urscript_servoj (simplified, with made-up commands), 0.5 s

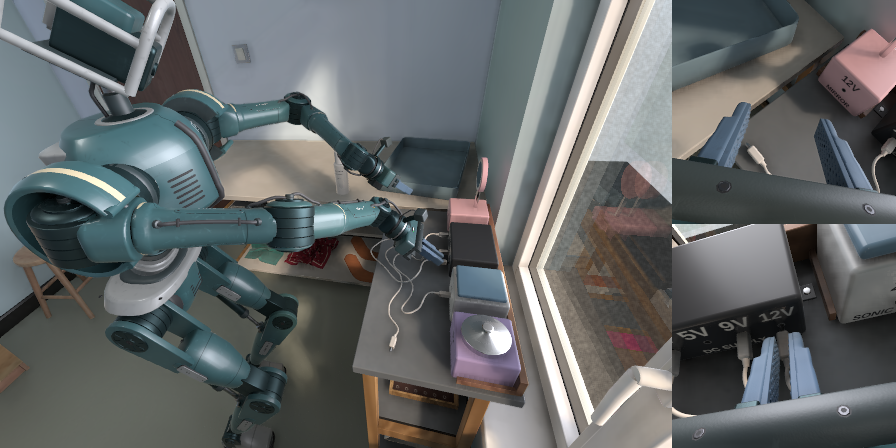R joints 78 -12 -119 45 42 -60 -78, 656 34 45, 75 -18 -63, -23 -97 0, 11. L joints 81 48 -100 101 -150 73 96, 592 284 124, 67 31 -67, 43 -90 1, 60. Torso joints 346. Base. Camera 472 -572 620, -9 80 -59, 99 4 -10
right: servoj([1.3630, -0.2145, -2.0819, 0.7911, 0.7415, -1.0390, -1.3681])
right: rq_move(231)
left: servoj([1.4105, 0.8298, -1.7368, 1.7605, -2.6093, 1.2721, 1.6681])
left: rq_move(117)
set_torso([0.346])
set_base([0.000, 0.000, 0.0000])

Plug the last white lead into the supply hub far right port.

right: servoj([1.3369, -0.2423, -2.0659, 0.6602, 0.7633, -0.9742, -1.4473])
right: rq_move(255)
left: servoj([1.4092, 0.8263, -1.7371, 1.7528, -2.6073, 1.2681, 1.6657])
